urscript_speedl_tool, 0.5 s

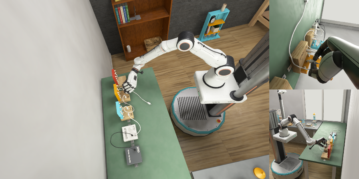R -221 953 560, -83 49 -28, 28 -8 -96, 0, tips 25 51 154, 26 79 157, 9 64 89, -14 61 79, -32 60 72. Base. Camera 1818, -10 86 50, 99 12 0

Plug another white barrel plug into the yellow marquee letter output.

speedl(in_tool([0.013, -0.003, 0.007, 0.02, -0.01, -0.02]), a=5)
rq_move(255)
set_thumb([0.001, -0.002, 0.001])
set_index([-0.001, 0.004, 0.003])
set_middle([0.000, 0.000, 0.002])
set_ring([0.001, 0.000, 0.002])
set_little([0.001, 0.000, 0.002])
set_base([0.000, 0.000, 0.000])
